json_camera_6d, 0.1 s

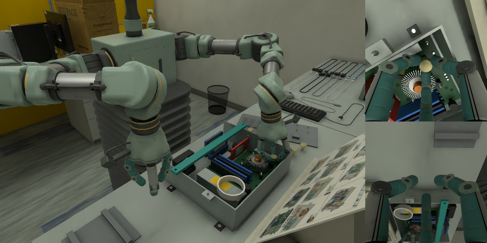R -71 140 550, 2 86 51, -26 -49 83, 32, tips 0 -24 147, 21 12 147, -21 12 147. L 311 119 811, 23 85 47, 70 19 -69, 19, tips 0 17 146, 16 -9 147, -15 -8 146. Base. Camera 587, -2 -86 -51
{"right": {"position": [-0.071, 0.140, 0.550], "rotation": [-0.966, 0.151, -0.210, -0.258, -0.488, 0.834], "gripper": 0.032, "thumb": [0.000, -0.024, 0.147], "index": [0.021, 0.012, 0.147], "middle": [-0.021, 0.012, 0.147]}, "left": {"position": [0.311, 0.119, 0.811], "rotation": [0.678, -0.487, 0.551, 0.698, 0.189, -0.691], "gripper": 0.019, "thumb": [0.000, 0.017, 0.146], "index": [0.016, -0.009, 0.147], "middle": [-0.015, -0.008, 0.146]}, "base": [0.000, 0.000, 0.000]}

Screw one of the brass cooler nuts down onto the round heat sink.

{"right": {"position": [-0.071, 0.140, 0.550], "rotation": [-0.966, 0.150, -0.211, -0.258, -0.487, 0.834], "gripper": 0.032, "thumb": [0.000, -0.024, 0.147], "index": [0.021, 0.012, 0.147], "middle": [-0.021, 0.012, 0.147]}, "left": {"position": [0.310, 0.118, 0.811], "rotation": [0.940, -0.322, 0.110, 0.245, 0.414, -0.877], "gripper": 0.004, "thumb": [0.000, 0.006, 0.141], "index": [0.001, 0.000, 0.139], "middle": [-0.002, -0.001, 0.138]}, "base": [0.000, 0.000, 0.000]}
